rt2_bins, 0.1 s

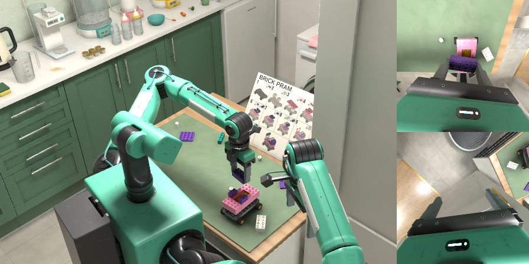R 363 -293 352, 0 0 -100, 30 96 0, 110. L 471 115 170, 0 0 -100, 2 -100 0, 62. Base. Camera -309 -966 1314, 41 70 -58, 83 -55 -8

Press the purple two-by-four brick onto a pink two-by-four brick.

0 128 128 128 128 128 128 0 114 123 126 128 128 138 133 128 128 128
